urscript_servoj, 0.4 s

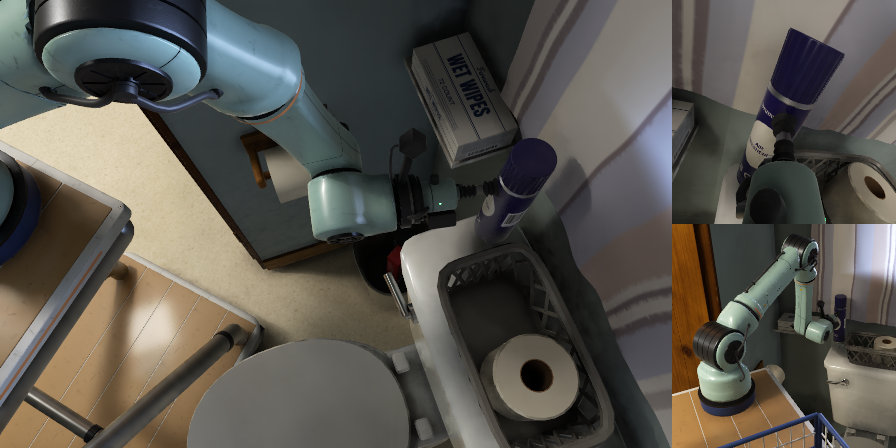R joints 66 59 12 109 -4 -78 135, 594 -666 982, 57 -82 0, -67 -46 58, 0. Camera 271 -658 1598, 29 23 -93, 46 -88 -8
servoj([1.1450, 1.0340, 0.2141, 1.9074, -0.0662, -1.3529, 2.3506])
rq_move(255)

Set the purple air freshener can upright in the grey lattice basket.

servoj([1.1611, 0.8494, 0.2021, 1.9750, 0.0241, -1.2569, 2.3596])
